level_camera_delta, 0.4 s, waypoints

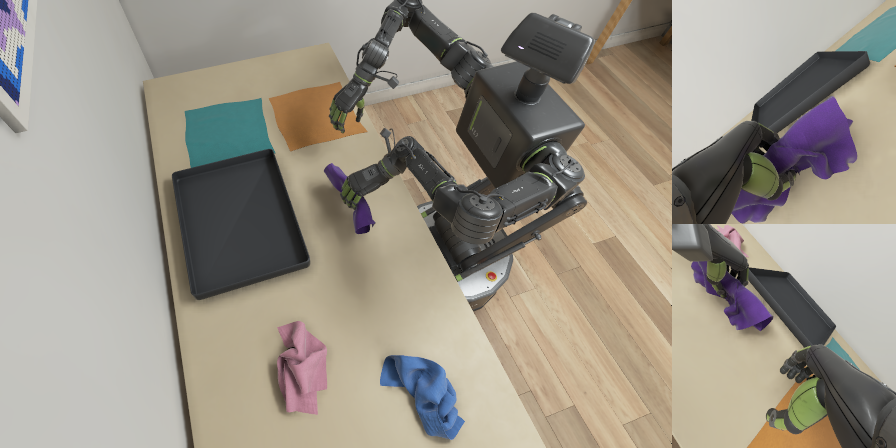R 49 946 959, 1 100 -1, -77 0 -63, 54, tips 15 13 124, 21 82 125, 4 82 125, -13 82 122, -27 84 109. L 55 989 700, -23 97 -7, 92 24 32, 14, tips 16 -33 123, 21 -63 125, 4 -62 125, -13 -59 122, -28 -60 110. Base. Camera 1835, 0 85 52, 100 0 0

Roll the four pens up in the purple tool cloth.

R500500500500500500501t500500500i499500500m500500500r500500500l500500500 L474501490495500515486t501485495i500508497m500503499r500501500l500500500 B500500500
